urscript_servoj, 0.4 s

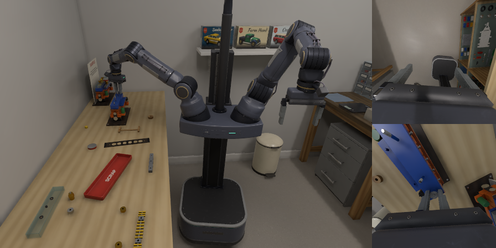R joints 106 40 -35 58 36 74 -121, -216 -690 147, 0 0 -100, -28 -96 0, 20. L joints -7 23 0 78 -20 83 10, 494 237 321, 0 0 -100, 0 -100 0, 110. Torso joints 574. Base. Camera 1256 -120 697, -88 -6 -47, -7 100 1
servoj([1.8421, 0.6912, -0.6138, 1.0172, 0.6351, 1.2905, -2.1094]) # right
rq_move(209) # right
servoj([-0.1290, 0.3952, -0.0045, 1.3536, -0.3480, 1.4465, 0.1778]) # left
rq_move(0) # left
set_torso([0.574])
set_base([0.000, 0.000, 0.0000])

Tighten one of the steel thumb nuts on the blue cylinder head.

servoj([1.8323, 0.6996, -0.6418, 1.0117, 0.6561, 1.3001, -1.9260]) # right
rq_move(220) # right
